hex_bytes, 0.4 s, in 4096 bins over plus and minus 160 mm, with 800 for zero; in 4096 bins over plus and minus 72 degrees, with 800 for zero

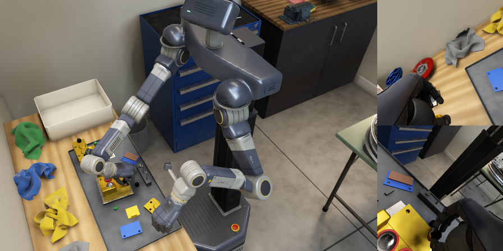R -270 1193 866, 0 100 0, 78 1 62, 18, tips 15 30 124, 24 63 125, 7 65 125, -9 40 66, -21 39 59. L -83 1076 594, 0 100 0, 78 0 63, 12, tips 15 -28 124, 15 -66 126, 6 -43 74, -10 -40 66, -22 -39 60. Base. Camera 1272, 0 71 71, 100 0 0

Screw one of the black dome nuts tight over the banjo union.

8058047FB7FD8078C1DDE8007ED8027FC7EF8048007BF807800800800800800800800800800800800800E1B800800800800800800800800800800800800800800800800800800
